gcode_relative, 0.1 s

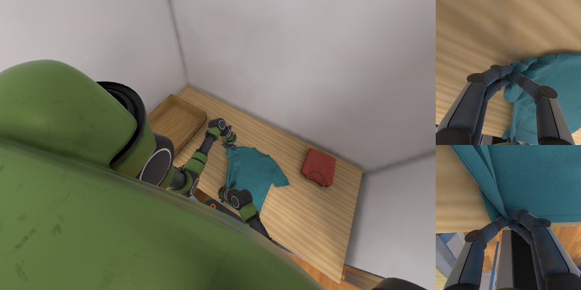R 207 64 26, 0 0 -100, 4 -100 0, 0, tips 0 -6 146, 12 6 148, -12 5 147. L 495 221 51, 2 -1 -100, 36 -93 1, 0, tips 0 10 144, 12 -2 145, -12 -1 146. Base. Camera 85 35 935, 38 25 -89, 55 -84 0

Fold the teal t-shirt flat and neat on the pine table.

T2 G91 G1 X0.0 Y3.3 Z-4.4 A-0.5 B0.4 C0.5 S0.0
